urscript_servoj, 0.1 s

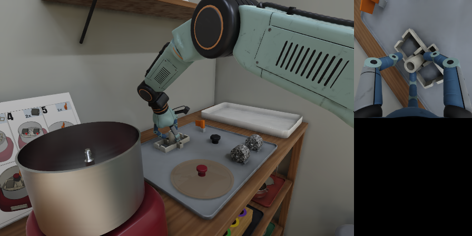R joints 21 55 59 -32 49 -95, 602 -361 52, 5 -50 -87, -6 87 -50, 51, tips 0 -34 147, 29 17 147, -29 17 146. Torso joints 263. Base. Camera 166 258 385, 52 -79 -33, -84 -54 -2
servoj([0.3671, 0.9594, 1.0362, -0.5624, 0.8469, -1.6541])
rq_move(163)
set_thumb([0.000, -0.034, 0.147])
set_index([0.029, 0.017, 0.147])
set_middle([-0.029, 0.017, 0.146])
set_torso([0.263])
set_base([0.000, 0.000, 0.0000])

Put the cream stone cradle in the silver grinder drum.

rq_move(181)
set_thumb([0.000, -0.029, 0.147])
set_index([0.024, 0.015, 0.147])
set_middle([-0.025, 0.015, 0.146])
set_base([0.000, 0.000, -0.0001])
